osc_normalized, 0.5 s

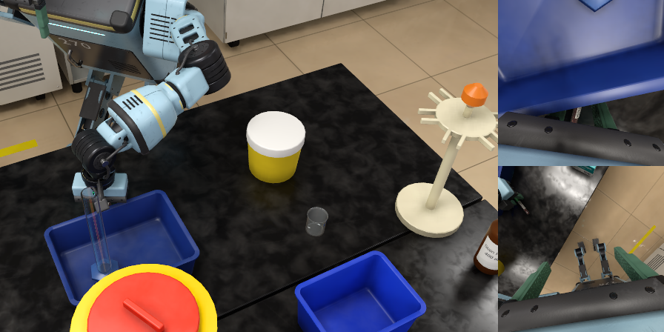R 431 24 348, 0 0 -100, 0 -100 0, 110. L 619 276 14, 0 0 -100, 30 -95 0, 36. Camera 1399 789 1101, -68 -16 -71, -28 96 5

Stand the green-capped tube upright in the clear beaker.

[0.000, 0.000, 0.000, 0.000, 0.000, 0.000, -1.00, 0.000, 0.000, -0.011, 0.000, 0.000, 0.000, 0.35]
